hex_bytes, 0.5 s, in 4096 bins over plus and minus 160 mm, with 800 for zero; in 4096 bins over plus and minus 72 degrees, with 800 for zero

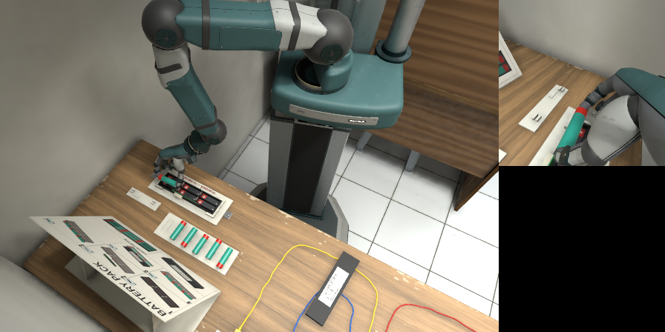R -272 970 601, -25 87 -43, -89 -2 46, 40, tips 15 10 124, 15 84 125, 7 45 62. Base. Camera 1832, -1 83 55, 100 2 0

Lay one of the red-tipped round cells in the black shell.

7B68228137F3836857BED800800800800800800800800800800800800
